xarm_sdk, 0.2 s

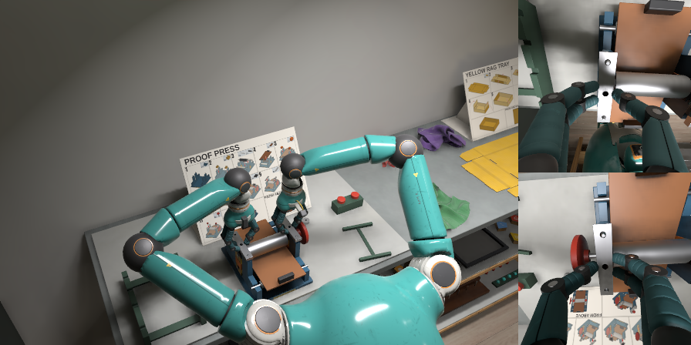R 431 21 156, 3 0 -100, -12 99 -1, 18, tips 0 -17 145, 12 18 147, -12 18 147. L 411 182 156, -1 -1 -100, 14 -99 0, 17, tips 0 19 145, 12 -16 145, -12 -16 146. Base. Camera -496 437 1177, 74 -25 -63, -33 -94 0
right.set_servo_cartesian([430.8, 20.7, 155.9, -179.7, 1.4, -173.1])
right.set_gripper_position(121)
right.move_thumb(0.0, -17.1, 145.0)
right.move_index(11.5, 17.8, 147.1)
right.move_middle(-11.5, 18.0, 146.8)
left.set_servo_cartesian([411.5, 182.3, 156.4, 179.7, 0.5, 7.8])
left.set_gripper_position(117)
left.move_thumb(0.0, 18.8, 145.3)
left.move_index(11.5, -15.6, 145.4)
left.move_middle(-11.5, -15.8, 145.7)
base.move(0.0, 0.0, 0.0)

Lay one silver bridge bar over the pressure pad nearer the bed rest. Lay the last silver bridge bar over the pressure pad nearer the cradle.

right.set_servo_cartesian([429.9, 20.5, 150.1, -179.6, 1.8, -173.1])
right.set_gripper_position(132)
right.move_thumb(0.0, -18.7, 145.0)
right.move_index(11.5, 19.3, 147.1)
right.move_middle(-11.5, 19.5, 146.8)
left.set_servo_cartesian([411.0, 182.1, 151.1, 179.7, 0.5, 8.0])
left.set_gripper_position(128)
left.move_thumb(0.0, 20.3, 145.3)
left.move_index(11.5, -17.1, 145.3)
left.move_middle(-11.5, -17.3, 145.8)
base.move(-0.1, 0.0, 0.0)
